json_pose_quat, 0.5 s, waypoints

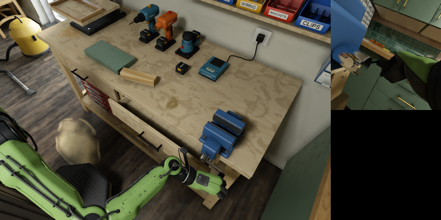R 454 -727 883, 28 -47 -84, 17 -83 53, 0, tips 15 54 119, 26 48 123, 4 49 123, -12 47 122. Camera 163 -702 1651, 47 38 -80, 63 -78 -1
{"arm": {"position": [0.454, -0.727, 0.883], "rotation": [0.263, 0.951, 0.118, 0.113], "gripper": 0.000, "thumb": [0.015, 0.054, 0.119], "index": [0.026, 0.048, 0.123], "middle": [0.004, 0.049, 0.123], "ring": [-0.012, 0.047, 0.122]}}

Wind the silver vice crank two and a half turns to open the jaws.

{"arm": {"position": [0.453, -0.680, 0.982], "rotation": [0.344, 0.928, 0.108, 0.094], "thumb": [0.009, 0.042, 0.123], "index": [0.027, 0.050, 0.124], "middle": [0.004, 0.053, 0.125], "ring": [-0.012, 0.046, 0.122]}}
